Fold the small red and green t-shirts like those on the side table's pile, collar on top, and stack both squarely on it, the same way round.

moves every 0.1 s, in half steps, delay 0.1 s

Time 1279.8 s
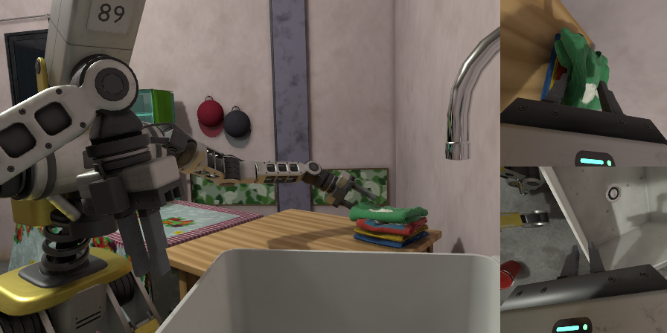C508 R469548366517599503590486460018e407529330 L594580572583552483542419460047e480544559

L500502500500500500492
hold
hold
L500500500500500500492
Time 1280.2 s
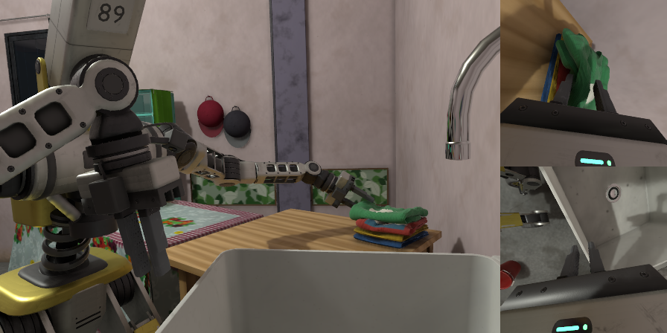C508 R469548366517599503590486460018e407529330 L594580573583552483542419460039e480544559

hold
L497500501500500500491
L496504502
L495506504500500500493
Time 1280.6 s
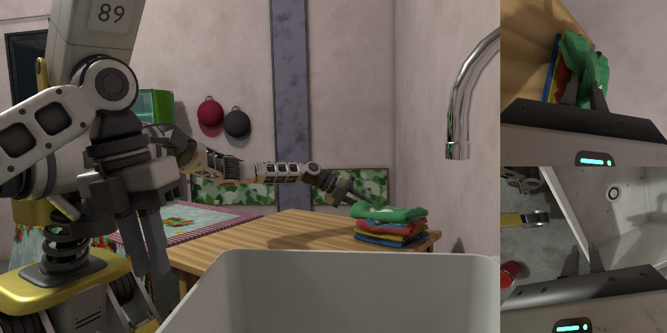C508 R469548366517599503590486460018e407529330 L594580573583552483542419460022e480545559

L497508505
L498506503500500500497
L497504501
hold
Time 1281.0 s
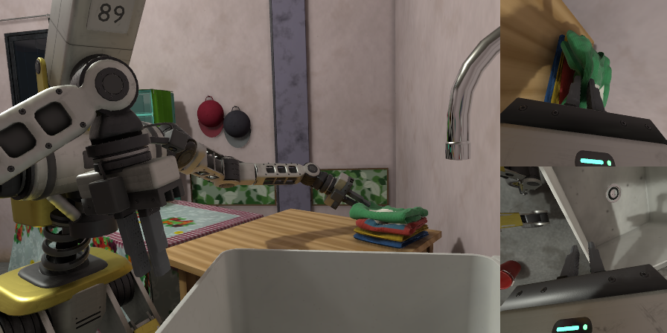C508 R469548366517599503590486460018e407529330 L593582573583552483542419460012e480545558

hold
L500500500500500500495
hold
L500500500500500500497
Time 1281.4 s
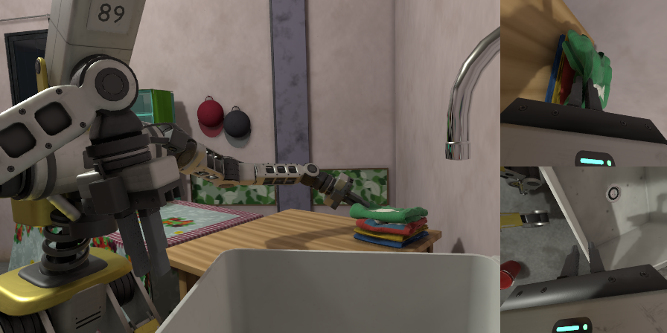C508 R469548366517599503590486460018e407529330 L593582573583552483543419460007e480545559

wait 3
L500500500500500500497
hold
hold
L500498500499500497500
L503498499501502494500
L503496499501502494500
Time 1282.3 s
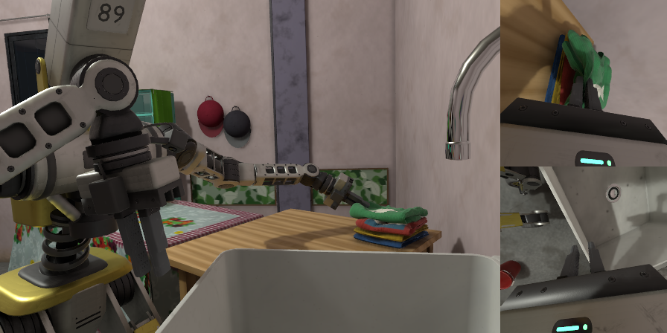C508 R469548366517599503590486460018e407529330 L593582573584551482541418460006e480546558

L501494498501502494500
L501490498501502494500
L501488498501502494500
L501488498501502494500
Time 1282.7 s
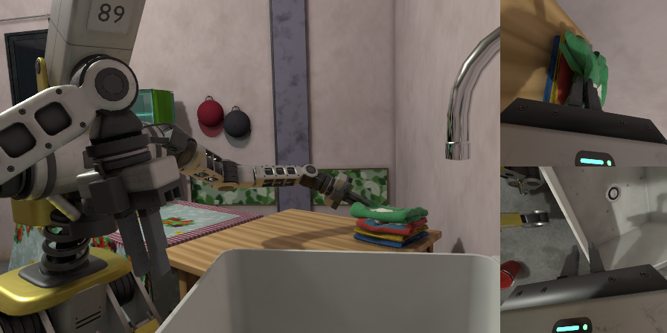C508 R469548366517599503590486460018e407529330 L594580573586548482537417458006e479548558

L504486498503502495500
L504482498504502493500
L505480496502504492500
L502480497501504494500
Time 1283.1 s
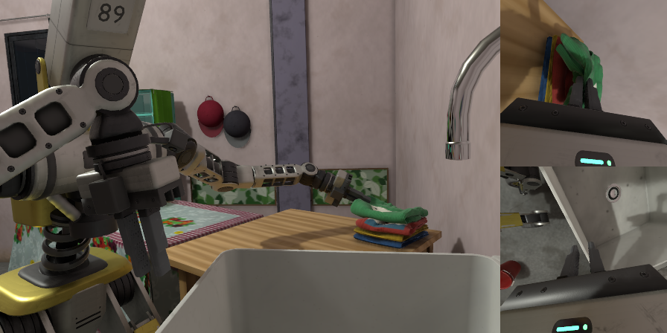C508 R469548365517599503590486460018e407529330 L594577573588544481532416456006e478548558

L505478496501502494500
L505476496501502494500
L505474496501502494500
L506470494501502494500
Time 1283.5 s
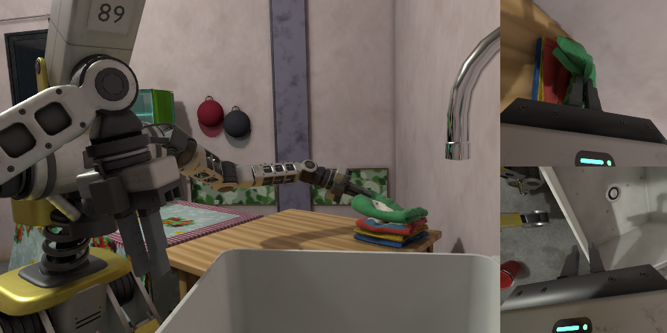C508 R469548366517599503590486460018e407529330 L595572572589540480528415455006e478548558

L506472494501502494500
L504482498
L500494500501502498500
hold
